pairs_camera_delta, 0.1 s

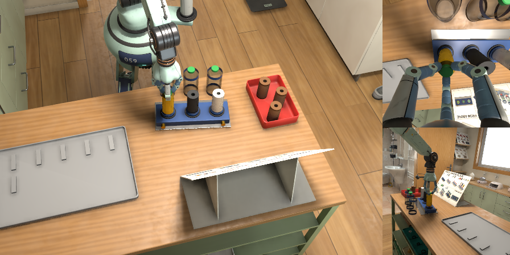R -81 -124 1443, -1 59 81, 89 37 -25, 23, tips 0 -19 147, 17 9 147, -18 10 146. Base. Camera 1276, 1 -56 -83

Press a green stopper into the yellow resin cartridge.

position x=+0 y=-1 z=+0 rotation rx=+0.1 ry=+0.0 rz=+0.0 grip=-15 thumb thumb_x=+0 thumb_y=+5 thumb_z=-2 index index_x=-7 index_y=-3 index_z=-3 middle middle_x=+7 middle_y=-3 middle_z=-3 | base forward=+0 left=+0 turn_left=+0.0
